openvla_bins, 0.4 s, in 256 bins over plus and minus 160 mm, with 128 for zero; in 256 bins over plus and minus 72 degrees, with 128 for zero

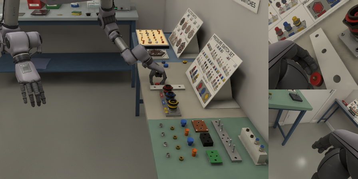R -389 24 1114, -1 87 49, 56 41 -72, 96, tips 15 -12 123, 26 105 124, 5 106 125, -16 106 122, -40 102 103. L 135 -37 1644, -1 87 48, -99 7 -15, 40, tips 15 -17 125, 23 -73 126, 5 -72 126, -11 -40 66, -27 -38 59. Base. Camera 781, 1 -87 -49

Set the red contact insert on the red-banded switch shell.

128 128 128 128 128 128 255 128 128 128 128 128 128 128 128 128 128 128 128 128 128 128 128 128 128 128 128 128 65 128 123 128 127 134 128 128 134 128 128 128 128 128 128 128 128 128 128
